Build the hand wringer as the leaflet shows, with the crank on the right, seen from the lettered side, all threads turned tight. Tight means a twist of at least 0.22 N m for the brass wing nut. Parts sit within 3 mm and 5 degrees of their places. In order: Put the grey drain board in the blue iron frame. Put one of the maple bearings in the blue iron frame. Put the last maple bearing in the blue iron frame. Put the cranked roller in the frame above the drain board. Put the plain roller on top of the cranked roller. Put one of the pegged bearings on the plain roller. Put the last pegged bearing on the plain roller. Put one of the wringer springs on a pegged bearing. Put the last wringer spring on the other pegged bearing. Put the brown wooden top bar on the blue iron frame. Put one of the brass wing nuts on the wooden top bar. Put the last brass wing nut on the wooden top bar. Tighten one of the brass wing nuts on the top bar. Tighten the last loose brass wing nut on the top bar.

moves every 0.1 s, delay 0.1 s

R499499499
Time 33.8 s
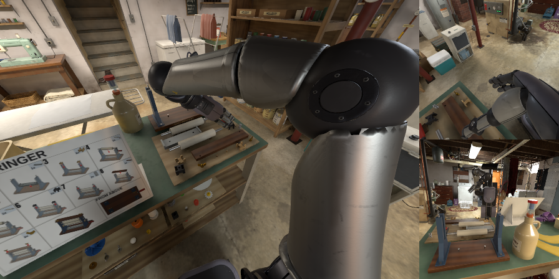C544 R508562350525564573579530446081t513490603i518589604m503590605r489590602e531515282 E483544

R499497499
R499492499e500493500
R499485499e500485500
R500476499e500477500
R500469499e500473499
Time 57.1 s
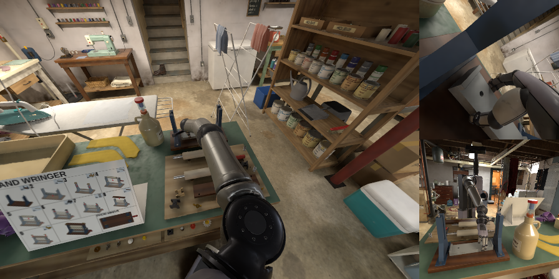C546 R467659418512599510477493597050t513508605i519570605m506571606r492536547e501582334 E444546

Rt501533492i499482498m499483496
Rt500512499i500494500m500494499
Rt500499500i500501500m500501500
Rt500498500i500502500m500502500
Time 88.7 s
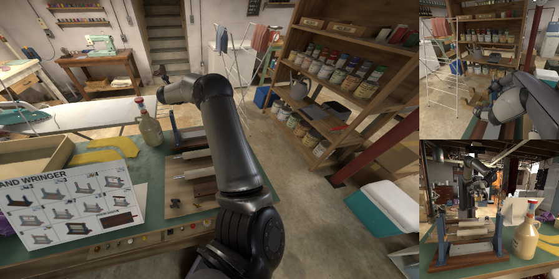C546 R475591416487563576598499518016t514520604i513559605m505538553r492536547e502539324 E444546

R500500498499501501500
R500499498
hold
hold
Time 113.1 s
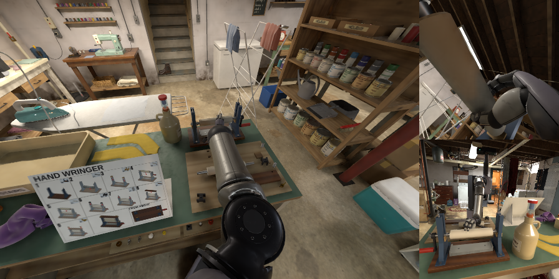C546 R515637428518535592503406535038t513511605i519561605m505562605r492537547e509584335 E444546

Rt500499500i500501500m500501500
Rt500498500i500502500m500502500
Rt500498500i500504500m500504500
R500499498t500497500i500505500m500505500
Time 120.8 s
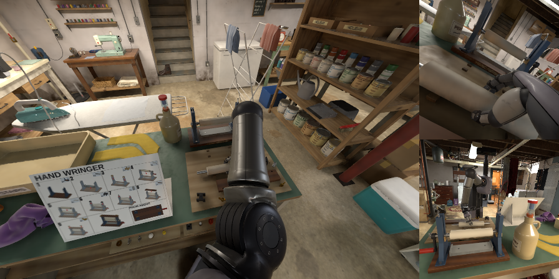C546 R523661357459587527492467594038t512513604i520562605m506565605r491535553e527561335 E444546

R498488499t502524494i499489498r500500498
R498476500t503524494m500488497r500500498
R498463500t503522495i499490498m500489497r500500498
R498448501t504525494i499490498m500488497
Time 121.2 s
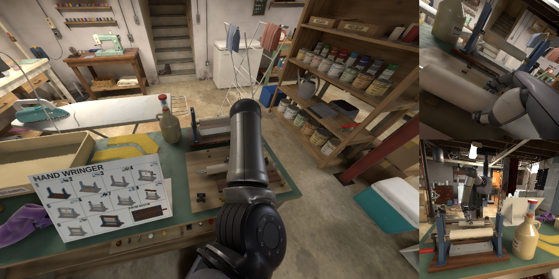C546 R523657356459587526492469595037t512513605i520562605m505564605r491535551e525559334 E444546

R499434503m500489497r500501498
R498427509501499501500r500501498
R497424516501498501500
R496428523502498502500
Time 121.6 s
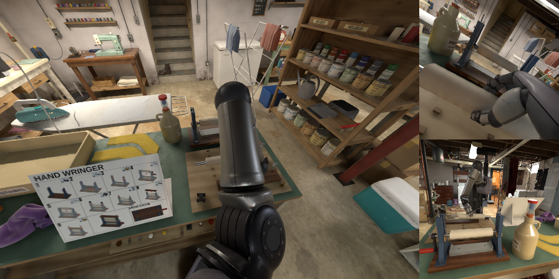C546 R522639358458587525492469595037t513513605i520562605m505564605r491536548e514545330 E444546

R495432531502498502500
R493439539502498502500
R491445546503497502500
R490452553504497502500
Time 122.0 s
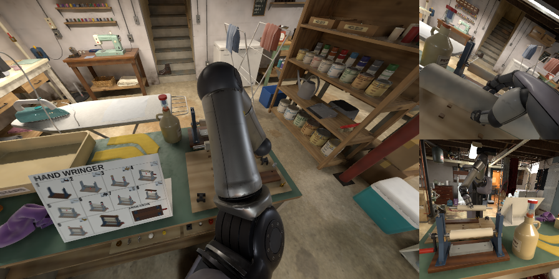C546 R520619369456586525490467594037t513513605i520562605m505564605r491536548e505532320 E444546

R488458559505497502500
R488463563505498502500
R487467566506499501500
R487470568507500501500
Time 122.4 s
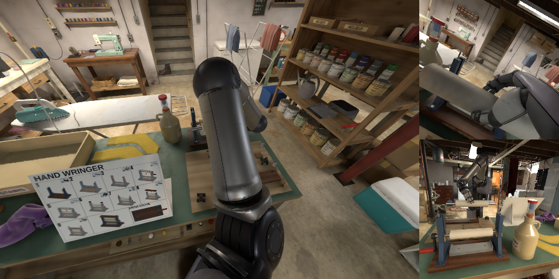C546 R517607387453584527488463592037t513513605i520562605m505564605r491536548e503529317 E444546

R487474568508501500500
R489478565508503500500
R490483559508504500500
R492489549508504500500
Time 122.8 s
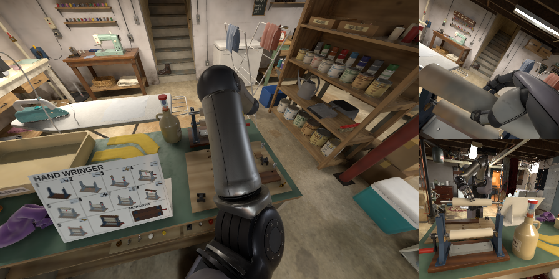C546 R513600409453582533488457589037t513513605i520562605m505564605r491536548e505533321 E444546

R494495540507504501500
R496504532507503501500
R497511528507503501500
R499518520505503500500
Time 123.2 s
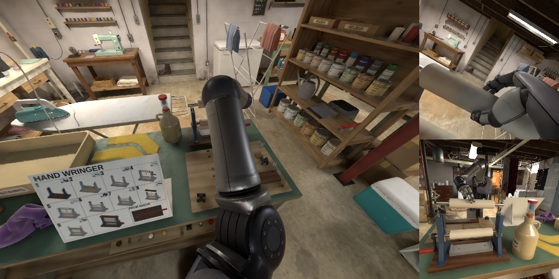C546 R511599423454579541492451587037t513513605i520562605m505564605r491536548e507540326 E444546

R500520512
R501515505502502500500
hold
hold
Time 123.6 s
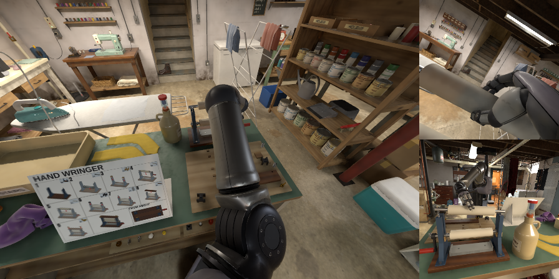C546 R510606428455578544494448585037t513513605i520561605m505564605r491536548e508547329 E444546

R500497497
hold
hold
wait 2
R500495495
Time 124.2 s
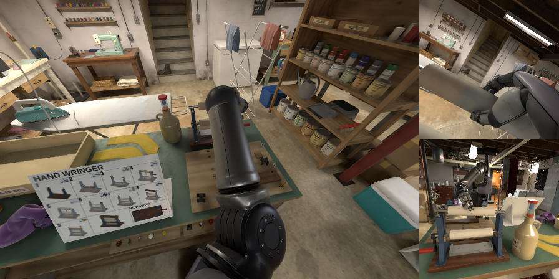C546 R510606428455578545494448585037t513513605i520561605m505564605r491536548e508548330 E444546

hold
hold
hold
R501496497
hold
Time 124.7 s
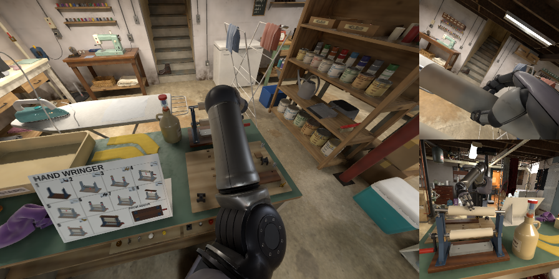C546 R510606427455578545494448585037t513513605i520561605m505564605r491536548e508547330 E444546

hold
R501499497500497502500
R502502497500495503500
R503505498500495504500
R503506498
R502507497500498502500
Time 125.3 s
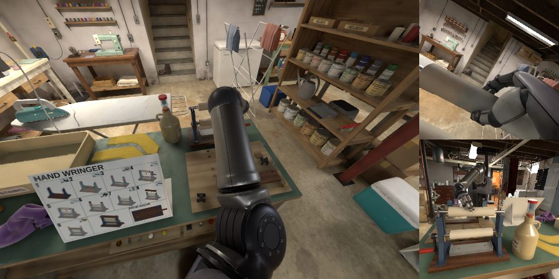C546 R510608428452577543492448585037t513513605i520561605m505564605r491536548e510549331 E444546

R501509497
R500516497
R500523497
R501526498
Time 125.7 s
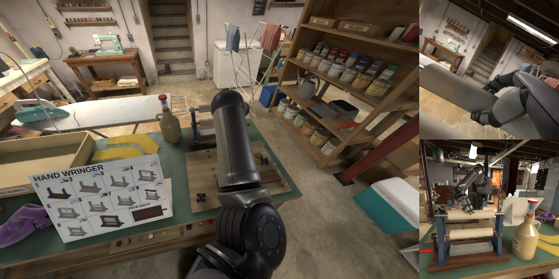C546 R511612428450576542492448585037t513513605i520561605m505564605r491536548e512552332 E444546

R501524498
R501519497
R500514497
R500511497
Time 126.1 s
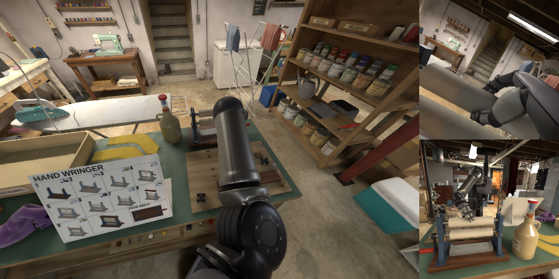C546 R511621428450576542492448585037t513513605i520561605m505564605r491536548e513558334 E444546

R501509497
R501505498498500499500
R500501498495500499500
R499497499489500498500
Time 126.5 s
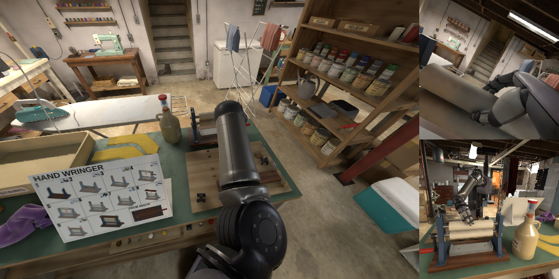C546 R511625428450576542491448585037t513513605i520561605m505564605r491536548e514561334 E444546

R499495499484500497500
R499495501481500496500
R500495501481500495500
hold
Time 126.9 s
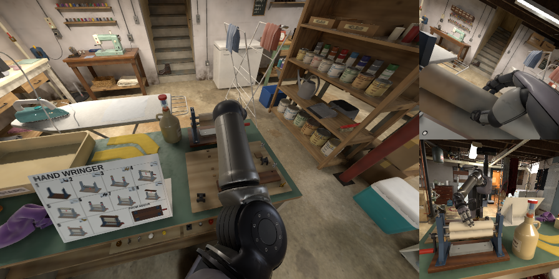C546 R510625428452583530490461592037t513513605i520561605m505564605r491536548e513561334 E444546

R501496499492501498500
hold
hold
R501496497500500500500
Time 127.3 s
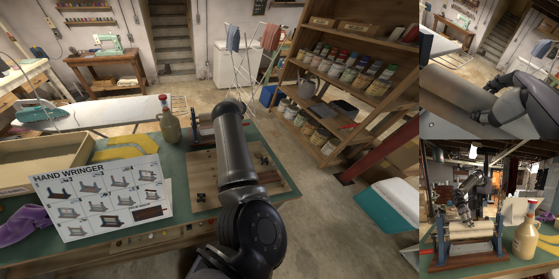C546 R510625428455587520489473596037t513513605i520562605m505564605r491536548e512562335 E444546

hold
hold
R502495497
R502493497
hold
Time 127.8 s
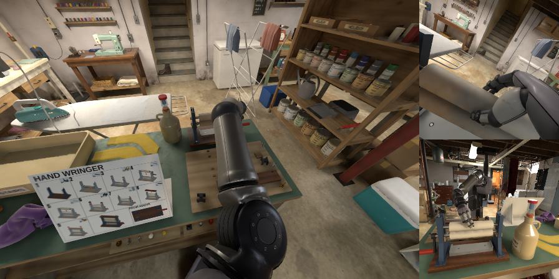C546 R511625428455587519489473596037t513513605i520562605m505564605r491536548e512562334 E444546

R500494498
R500496498
R499500498t501519496i499492498m500492498r500500499
Rt500507499i500497499m500497499r500500499
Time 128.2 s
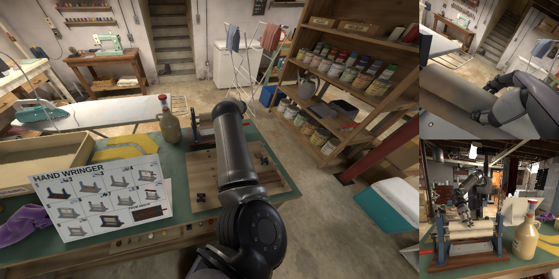C546 R511625428455587519489473596037t513513605i520562605m505564605r491536548e512561334 E444546

Rt500499500i500501500m500501500r500500501
Rt500498500i500502500m500502500r500500501
Rt501497500i500504500m500503500
Rt501496500i500505500m500504500
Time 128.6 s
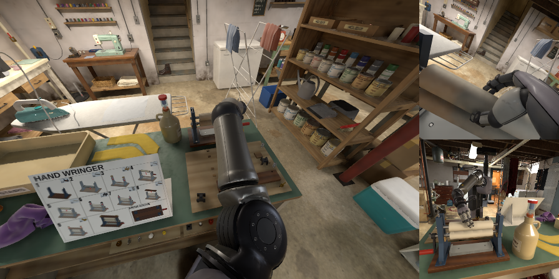C546 R511625429455587520489473596042t512510605i520563605m505566606r491536548e512562335 E444546

Rt500493500i500510500m500509500r500499503
Rt500495500m500507500r500499504
Rt500497500m500504500r500499504
Rr500499504
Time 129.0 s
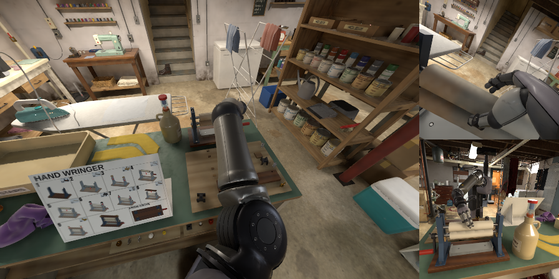C546 R511625429455587520489473596056t513505605i520573605m505574606r491535551e512562335 E444546

Rr500499503
Rt500501500r500499503
hold
hold
hold
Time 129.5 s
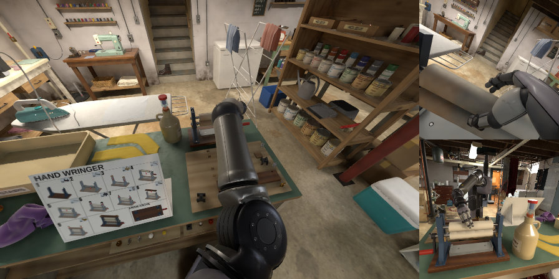C546 R511625428455587519489473596056t513505605i520574605m505574606r491534555e512562335 E444546

hold
R500499499
hold
hold
R504492498
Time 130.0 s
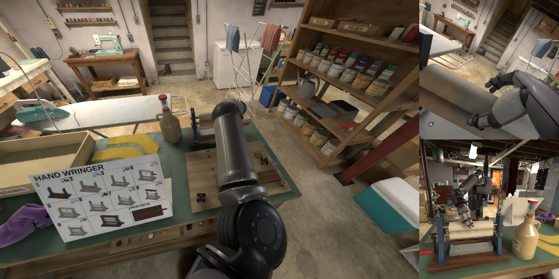C546 R511625429455587519489473596056t513505605i520574605m505574606r491534555e512562335 E444546

R507485497500500499500
R512475494
R515469492500501500500t500503500i500496500m500496500
R516471490499503502500t500504500i500495500m500495500
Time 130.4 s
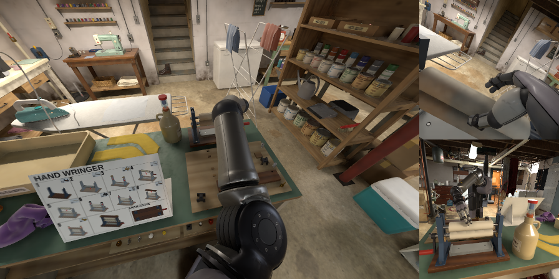C546 R513621428456587519489473596056t513505605i520573605m505574606r491534555e513560335 E444546

R516479489497506503500i500495500m500495500
R514489488496509505500t500504500i500496500m500496500
R513497488495511505500t500499500i500499500m500499500
R515503486494514507500t500507500i500496500m500496499r500500499
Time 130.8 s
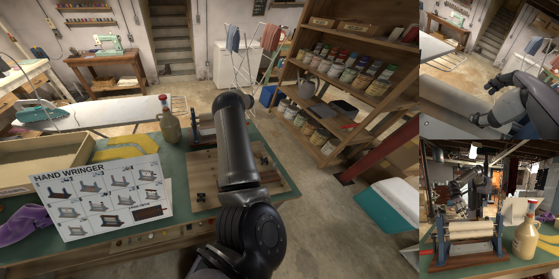C546 R518615425454586520496476597046t513509605i520568605m505568606r491534555e513553333 E444546

R518508483493517508500t500502500i500499500m500499500r500499500
R521512480493520509500t500509499i500496500m500495499r500500499
R524515477492522509500t499499500i500501500m500501500r500500501
R525517475492523509500
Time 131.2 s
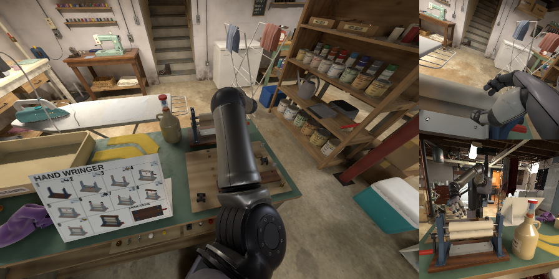C546 R524617420450584523516483597038t513514605i520565605m505565605r491534555e512549331 E444546

R526518474492524508500
R527518472493525507500
R528517471493525506500
R530517468494525506500
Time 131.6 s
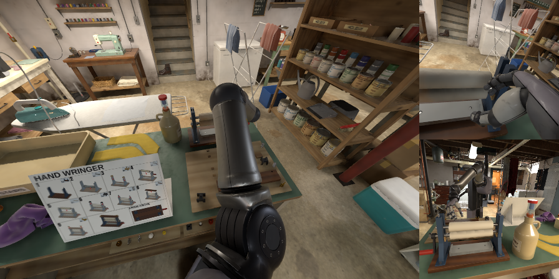C546 R532623413450581529542494591043t512511605i520567605m505567605r491534556e511546330 E444546

R531517467494525505500
R532517465495525504500
R533517463495525503500e492500499
R534516461496526503500
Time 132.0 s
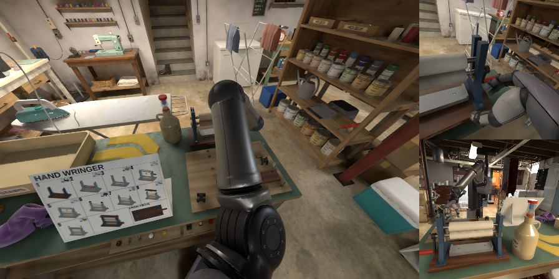C546 R542628403454581537565502576043t512511605i520567605m505567605r491534556e510544329 E444546

R534515459497526502500
R534513458497527501500
R535513456498526500500
R535513454498526500500
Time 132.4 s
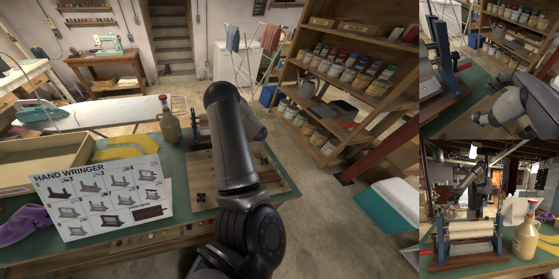C546 R554633391464581546584506554043t512511605i520567605m505567605r491534556e507544329 E444546

R535512452499526499500e488514504
R534512451499527498500
R533512451499526497500
R530513454500524496500
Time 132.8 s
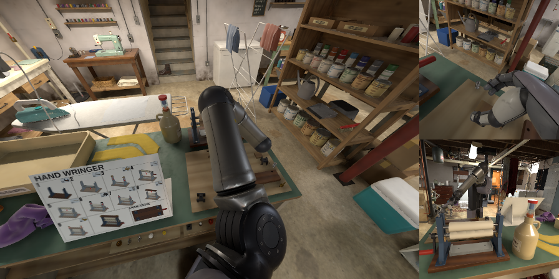C546 R565638377479582553596506529043t512511605i520567605m505567605r491534556e504548330 E444546

R528514457500522496500
R524518463501519496500
R520523469501516497500
R514526479501512497500
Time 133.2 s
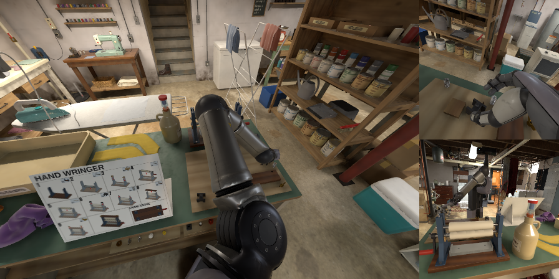C546 R575643364495582557600502505043t512511605i520567605m505567605r491534556e501554331 E444546

R509525487500508498500e498531506
R505518493
hold
hold
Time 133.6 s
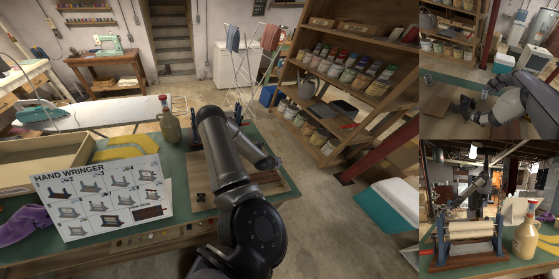C546 R578650360502582557600500497043t512511605i520567605m505567605r491534556e500563333 E444546

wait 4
R499499500
R499500501
hold
hold
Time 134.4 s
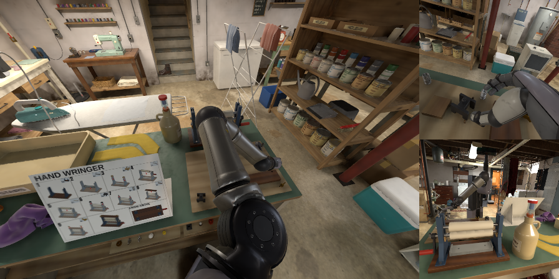C546 R578651360502582557600500496043t512511605i520567605m505567605r491534556e500565334 E444546

hold
hold
R499507504501501500500
R499514510
R500520513
